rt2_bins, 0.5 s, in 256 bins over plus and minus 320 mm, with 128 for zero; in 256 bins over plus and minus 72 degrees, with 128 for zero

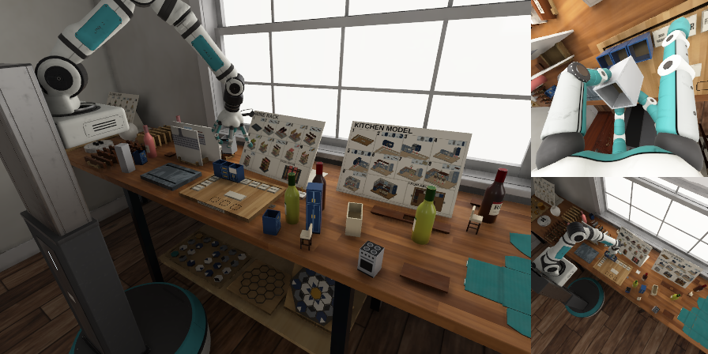R 528 -201 213, 4 33 -94, -97 -19 -11, 49, tips 0 -33 147, 95 -31 143, 19 27 146, -19 26 146, -90 -29 145. Base. Camera -323 -1030 614, 71 54 -45, 58 -81 -6

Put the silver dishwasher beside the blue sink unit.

0 132 100 104 133 129 110 200 128 128 128 128 128 128 128 128 128 128 128 128 128 128 128 128 128 128
